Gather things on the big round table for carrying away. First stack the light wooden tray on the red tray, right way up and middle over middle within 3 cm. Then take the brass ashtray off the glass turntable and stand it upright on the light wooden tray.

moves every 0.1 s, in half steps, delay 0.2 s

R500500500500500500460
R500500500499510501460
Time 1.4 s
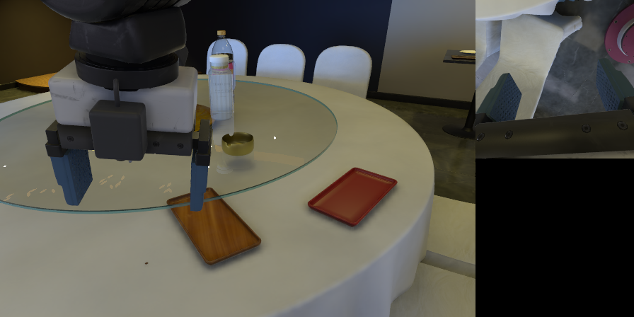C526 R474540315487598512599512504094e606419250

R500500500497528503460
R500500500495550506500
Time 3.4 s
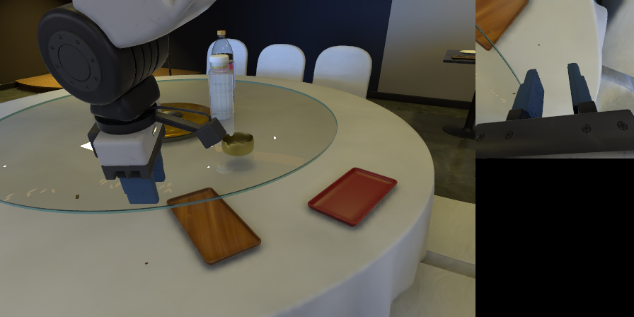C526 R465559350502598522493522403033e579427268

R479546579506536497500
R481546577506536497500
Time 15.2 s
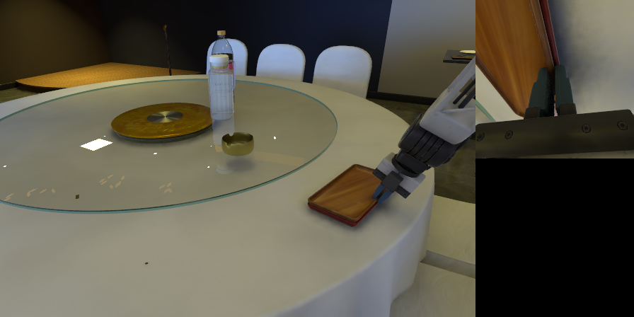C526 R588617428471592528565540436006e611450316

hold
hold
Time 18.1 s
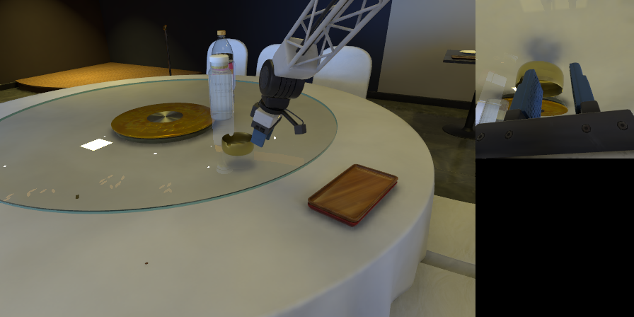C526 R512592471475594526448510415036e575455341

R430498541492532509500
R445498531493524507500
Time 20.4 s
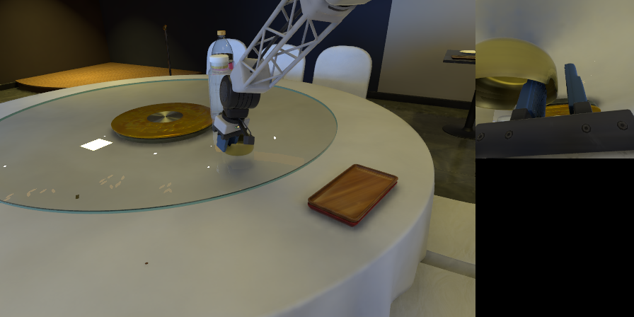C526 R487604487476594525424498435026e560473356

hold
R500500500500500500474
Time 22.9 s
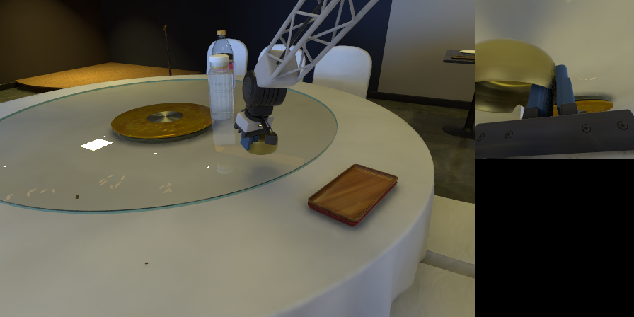C526 R507598474478593528417497445008e571460345

R594504439501516499500
R594502439501514499500
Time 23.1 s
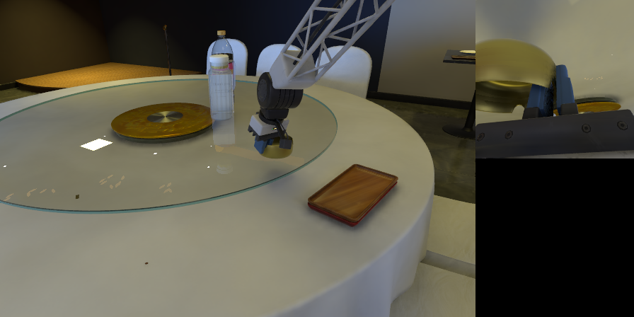C526 R517599468480594529414497449008e576455340

R591504439499514499500
R590504444499514499500
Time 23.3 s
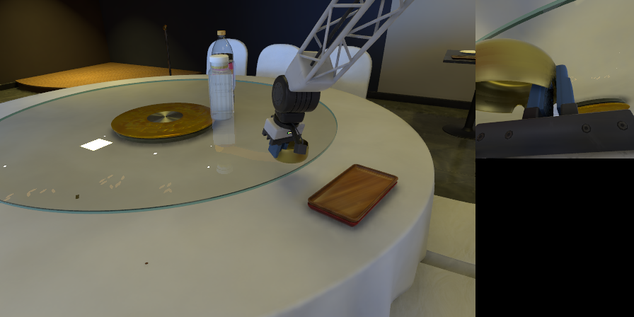C526 R527599461482594530411497455008e580450336

R588504445500514500500e538466467
R587506444500514500500
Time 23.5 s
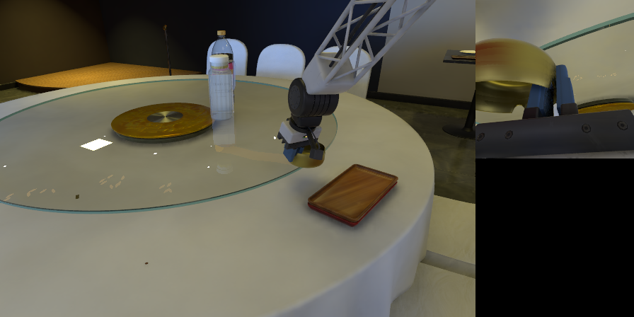C526 R537600454483594531409497459008e585447331

R583508445499514499500
R576506450499512499500
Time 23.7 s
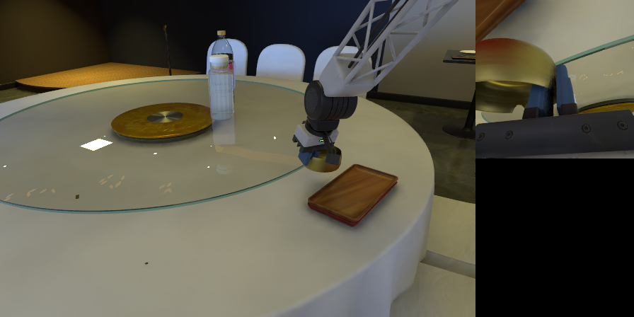C526 R546600448485594532407497464008e589443327

R558506464499508499500
R539504476500506500500
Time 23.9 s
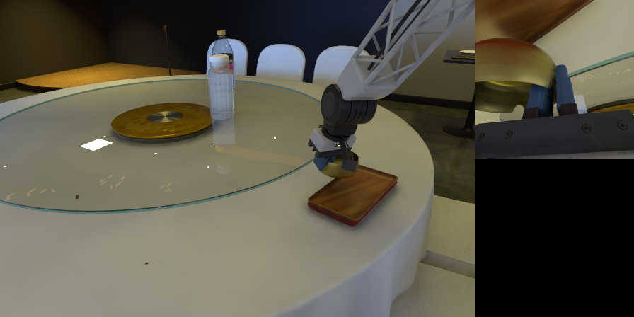C526 R555601442486594532405497469008e593440323

R519502488
hold
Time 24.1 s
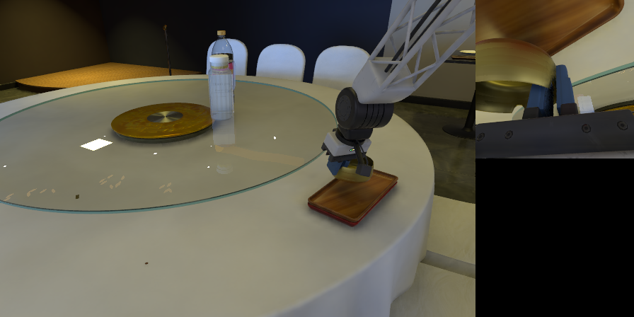C526 R561601438487594533404497472008e596439320

hold
hold
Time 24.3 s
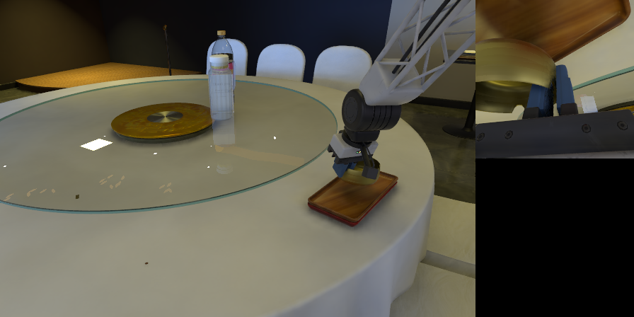C526 R564602436488594533404497473008e597438319

hold
R499508501
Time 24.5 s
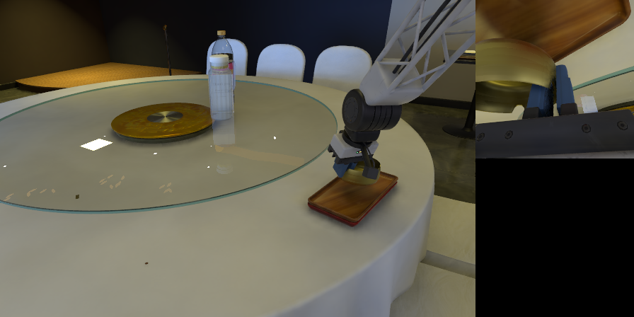C526 R564602436488594533404497473008e597438319

R500518503
R500530503
R500538500
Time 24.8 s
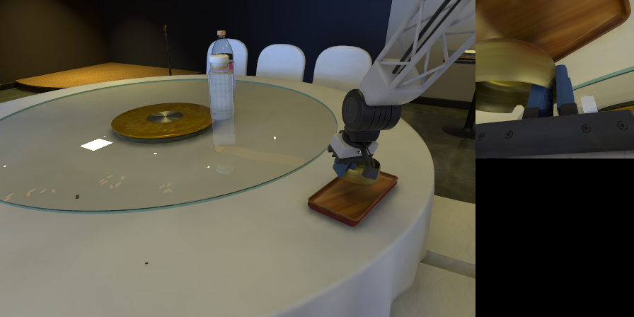C526 R564602437488594533404497473008e597438320

R500540500
R500532500
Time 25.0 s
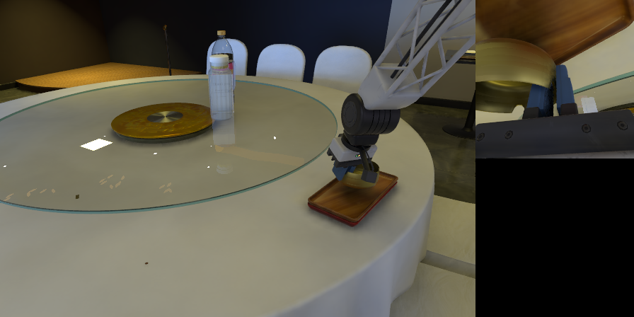C526 R564605437488594533404497473008e596440322

R500520500
R500512500
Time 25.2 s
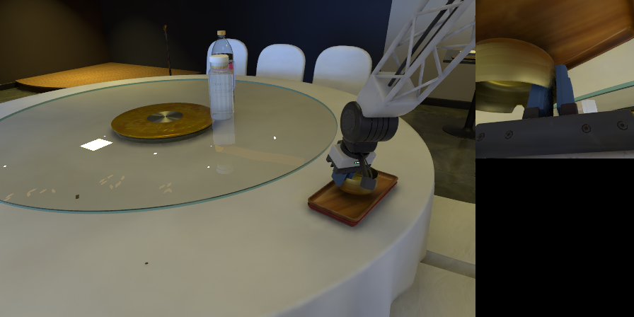C526 R564610437488594533404497473008e596442325

hold
hold
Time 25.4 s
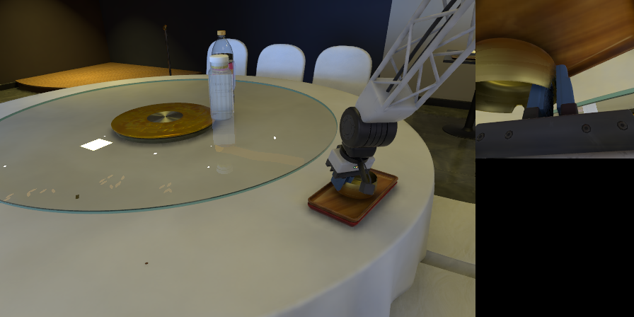C526 R564612437488594533404497473008e595443326

hold
R500502500500500500520
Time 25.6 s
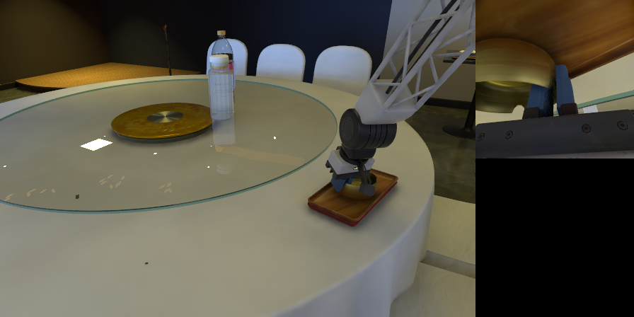C526 R564613437488594533404497473008e595443327

hold
hold
hold
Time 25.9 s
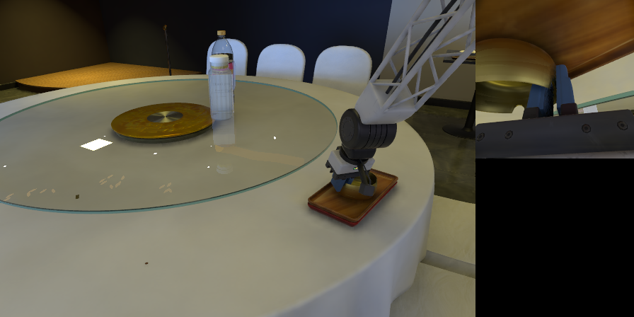C526 R564613437488594533404497473008e595443327

hold
hold
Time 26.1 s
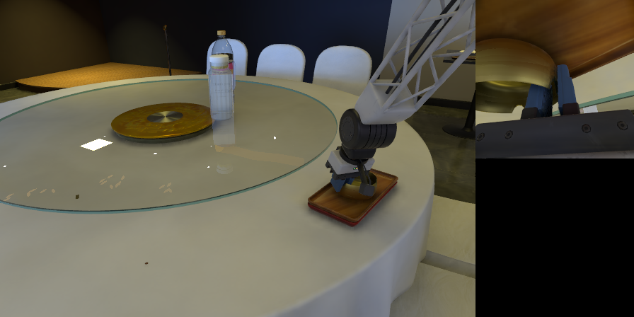C526 R564613437488594533404497473018e595443327

R500494500
R501486496
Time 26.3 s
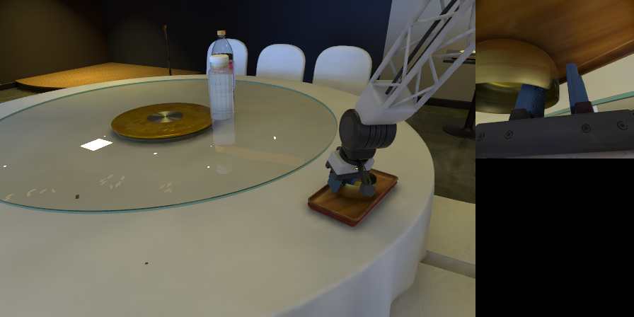C526 R564613437488594533404497473028e595443327

R504474490
R505458486
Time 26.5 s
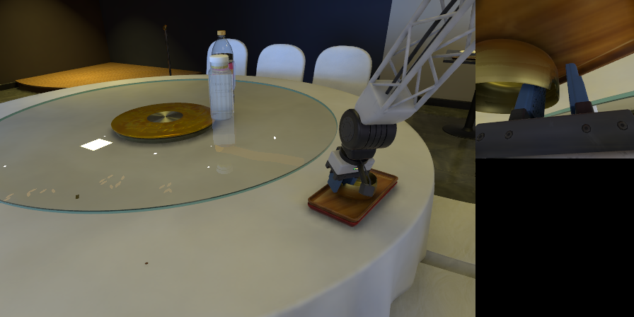C526 R564613437488594533404497473028e595443327

R506444481500500500540
R509434478500500500540
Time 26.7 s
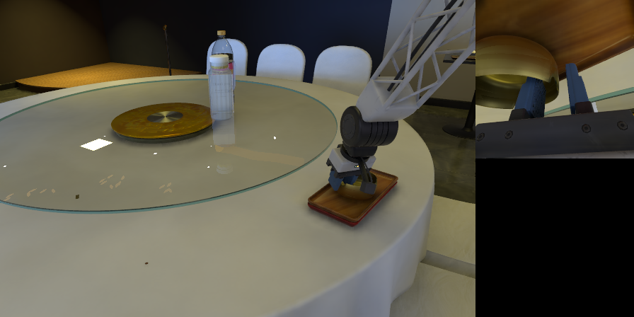C526 R564610436488594533404497473028e596442324

R509428476500500500540
R509426473500500500540
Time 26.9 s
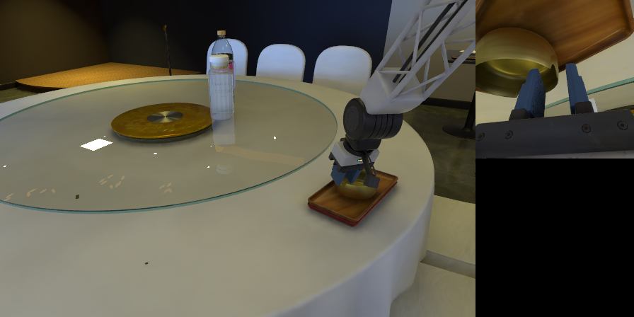C526 R565604434488594533404497473028e597438319

R508436477500500500540
R506452484500500500540
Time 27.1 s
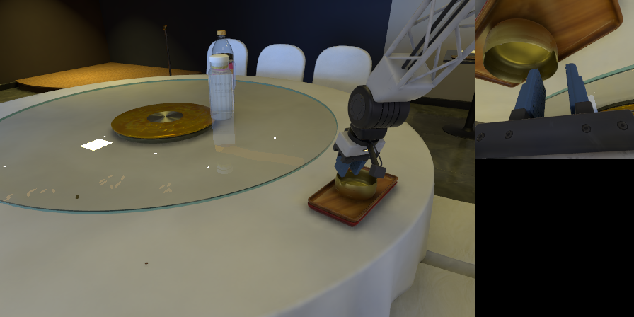C526 R566597431488594533404497473029e599435313

R504474490499500499536
hold
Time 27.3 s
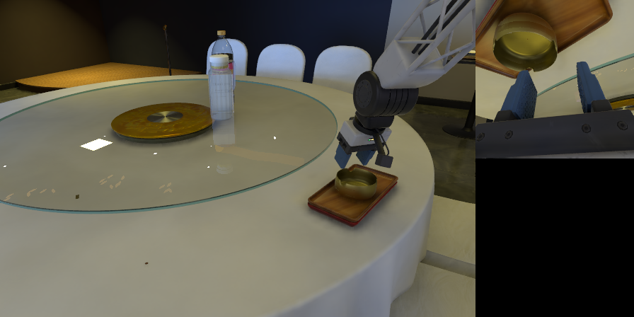C526 R566589429488593533404497473058e601431306

hold
hold
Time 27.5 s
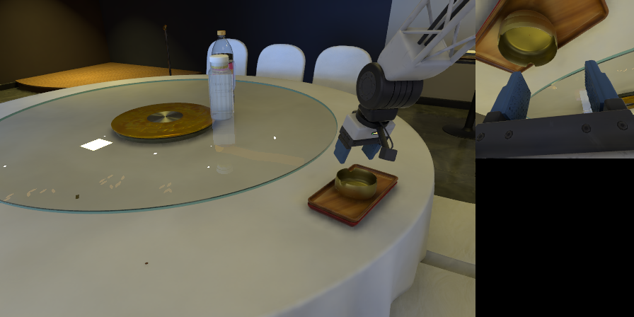C526 R567586428488594533404497473068e602430303

R500500500
hold
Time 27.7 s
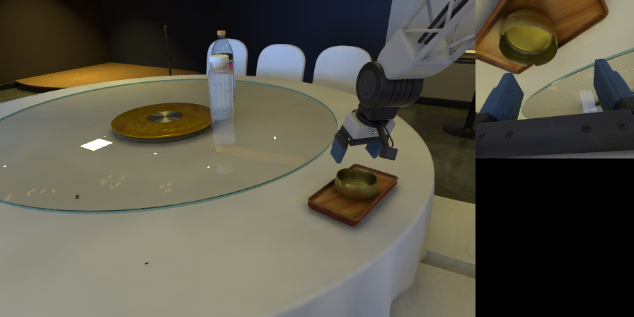C526 R567586428489594533404498473094e602430303

hold
hold
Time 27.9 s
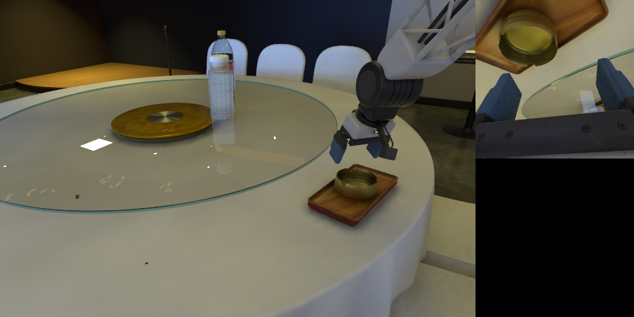C526 R567586428489594533404498473094e602430303

hold
hold
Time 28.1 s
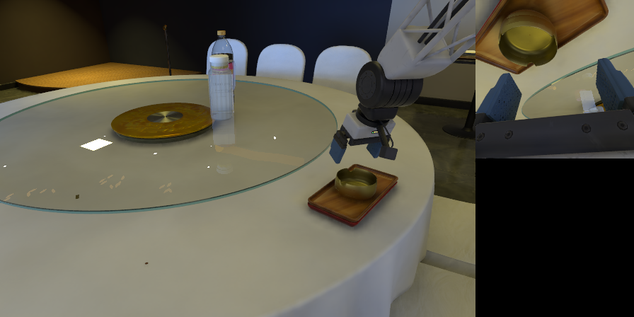C526 R567586428489594533404498473094e602430303

hold
hold
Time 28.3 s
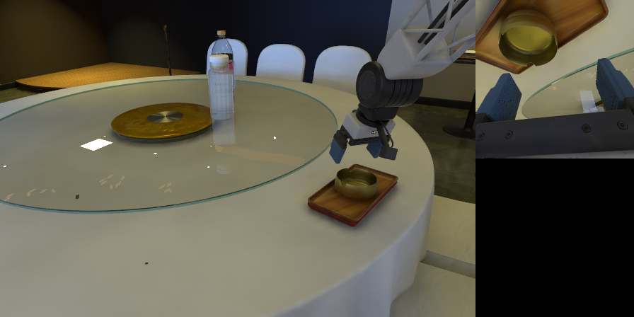C526 R567586428489594533404498473094e602430303

hold
hold
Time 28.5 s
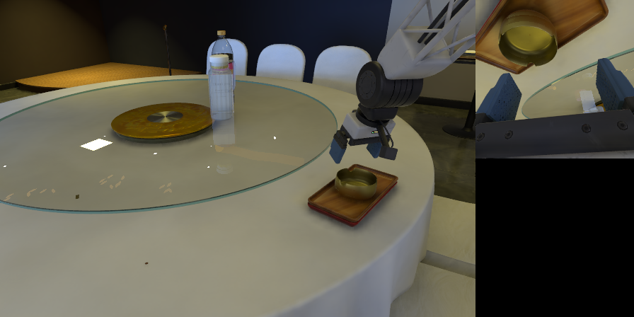C526 R567586428489594533404498473094e602430303

done
